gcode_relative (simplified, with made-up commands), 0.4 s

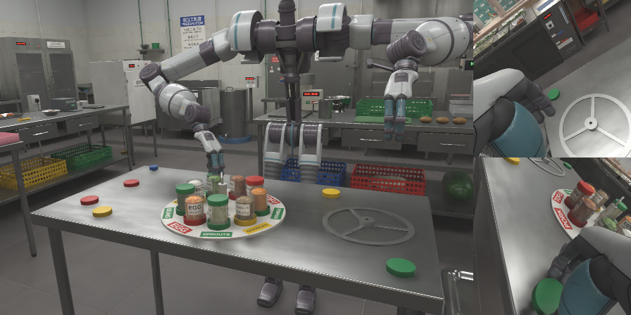R 422 -197 20, 0 0 -100, 70 71 0, 58, tips 21 17 153, 30 97 155, 6 94 155. L 577 440 247, 1 0 -100, -100 -1 -1, 75, tips 21 -10 153, 30 -106 155, 6 -106 155. Base. Camera 1666 423 445, -89 -37 -25, -38 92 -3

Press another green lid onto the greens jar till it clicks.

T1 G91 G1 X0.0 Y0.0 Z0.0 A0.0 B0.0 C0.0 S39.3
T1 M100 (thumb) 0.6 -2.2 0.1
T1 M100 (index) -0.1 -6.2 0.2
T1 M100 (middle) -0.2 -0.9 0.0
T2 G91 G1 X0.0 Y0.0 Z0.0 A0.0 B0.0 C0.0 S75.6
